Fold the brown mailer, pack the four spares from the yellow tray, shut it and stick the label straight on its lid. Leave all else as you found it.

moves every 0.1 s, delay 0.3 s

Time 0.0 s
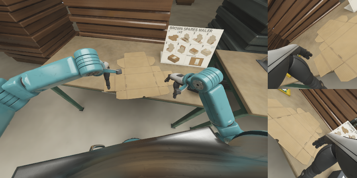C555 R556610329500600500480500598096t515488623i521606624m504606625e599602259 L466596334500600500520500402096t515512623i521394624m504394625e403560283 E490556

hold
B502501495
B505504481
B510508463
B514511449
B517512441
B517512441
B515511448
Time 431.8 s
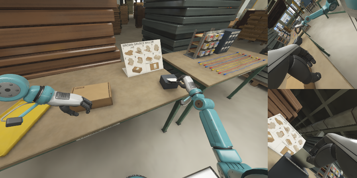C542 R580594378488553584492415552000t515541623i520551625m505551625e592610256 L442589309501600510407505463031t515476624i521431625m504430625e375545242 E485542

R502472489e497501504
R501478492e499500504
Re500499502
R500498499
R500500500
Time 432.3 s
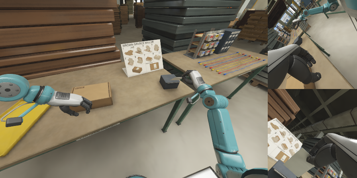C542 R581580371488553584492415552000t515541623i520551625m505551625e590611257 L442589309501600510407505463031t515476624i521431625m504430625e375545242 E485542

hold
B502503500
B508512500
B516524500
B524535499
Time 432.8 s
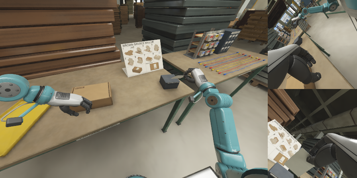C542 R581579371488553584492415552000t515541623i520551625m505551625e590611257 L442589309501600510407505463031t515476624i521431625m504430625e375545242 E485542

B529543499
B531547499
B531547499
B529543499
B525536500
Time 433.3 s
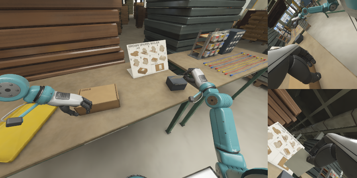C542 R581579371488553584492415552000t515541623i520551625m505551625e587611258 L442589309501600510407505463031t515476624i521431625m504430625e372545243 E485542

B518526500
B510514500
hold
hold
hold
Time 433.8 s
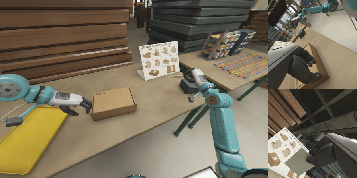C542 R581579371488553584492415552000t515541623i520551625m505551625e590611257 L443589309501600510407505463031t515476624i521431625m504430625e376545242 E485542

hold
hold
hold
hold
R489499497 L502502520
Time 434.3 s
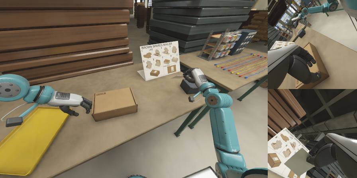C542 R581579371488553584492415552000t515541623i520551625m505551625e590611257 L442589309501600510407505463031t515476624i521431625m504430625e375545242 E485542

R477499494500499500500 L505504540
R464499492500498499500 L506505549
R456498489500497499500 L506504549
R452496487500497500500e474507496 L506504549e526501536
R451497488500497500500e483504495 L506505549
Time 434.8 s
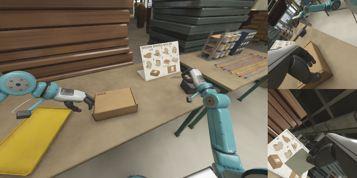C542 R575579369488553584491415552000t515541623i520551625m505551625e583613256 L444590320501600509407505463031t515476624i521431625m504430625e381546252 E485542

R451498488500497499500e489503496 L506504549501499501500
R450497487500497499500e490502498 L506504545
R450497487500497500500e490502499 L504502529
R450498487500497500500e490501501
R450500487e489501502 L499500501
